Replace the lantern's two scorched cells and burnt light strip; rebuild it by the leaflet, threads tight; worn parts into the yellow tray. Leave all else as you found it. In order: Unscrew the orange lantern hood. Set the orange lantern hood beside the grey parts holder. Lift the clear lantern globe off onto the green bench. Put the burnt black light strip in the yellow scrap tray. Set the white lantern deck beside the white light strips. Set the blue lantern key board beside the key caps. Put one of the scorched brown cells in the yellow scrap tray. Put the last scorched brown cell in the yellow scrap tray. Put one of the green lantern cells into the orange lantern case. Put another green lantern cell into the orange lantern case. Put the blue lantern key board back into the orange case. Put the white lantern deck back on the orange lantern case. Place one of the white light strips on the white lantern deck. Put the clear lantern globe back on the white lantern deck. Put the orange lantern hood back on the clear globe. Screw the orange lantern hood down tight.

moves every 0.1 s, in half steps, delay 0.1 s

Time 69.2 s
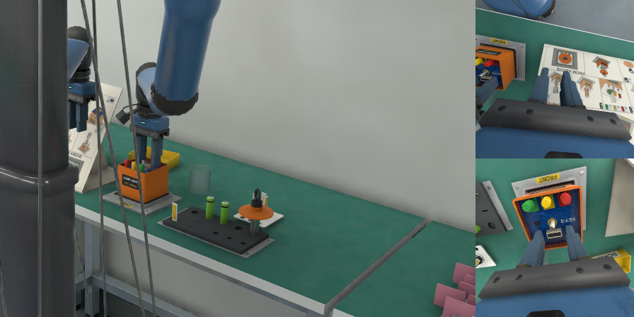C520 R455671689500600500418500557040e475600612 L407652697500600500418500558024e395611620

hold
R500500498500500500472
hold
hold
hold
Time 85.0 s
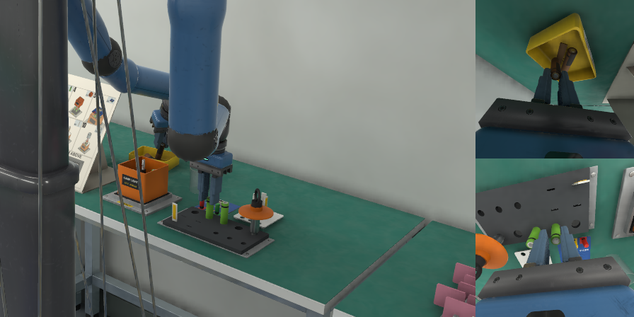C520 R496679654500600500418500557024e487611575 L457680754477587545411500454017e427596670

hold
R500498500500500500484 L498504498498500500510
L498504498498500500507
R500500500
hold
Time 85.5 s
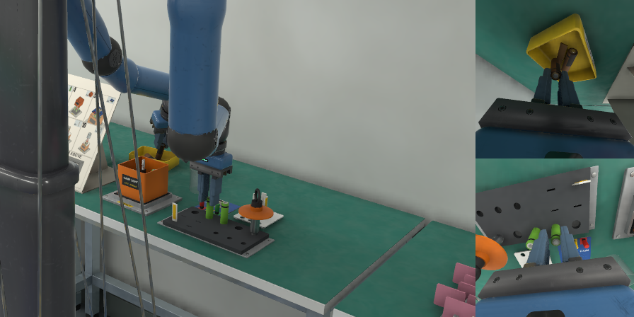C520 R496680654500600500418500557024e487611575 L457680754477586545411500455017e427596670

hold
hold
hold
hold
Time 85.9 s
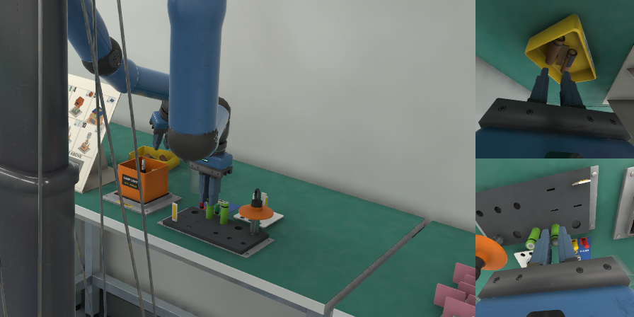C520 R497680654500600500418500557017e487611575 L457680754477587544411500455024e427596670

hold
L503472494
L508446487
L518440466496506502500
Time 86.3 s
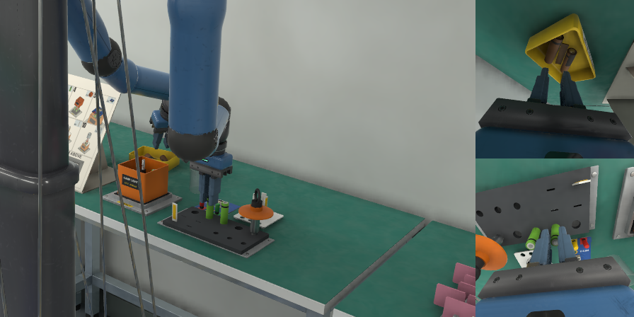C520 R497680654500600500418500557017e487611575 L457678754477587544411500455024e426597668

L527444447492512503500
L537452426487518505500
L545460411483524506500
L538466400479528506500
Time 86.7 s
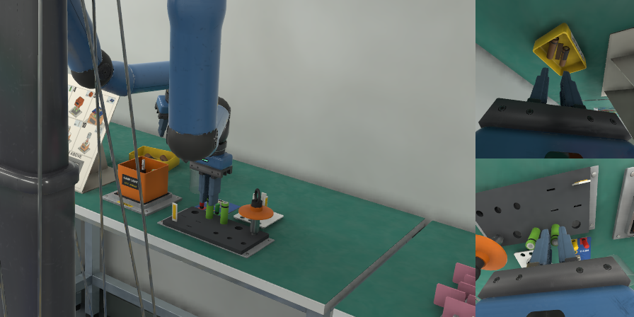C520 R496680654500600500418500557017e487611575 L463666743480589541407496462024e423602659

L525468396479530506500
L499474395479532506500
L474480394479532504500
L449488401479530504500
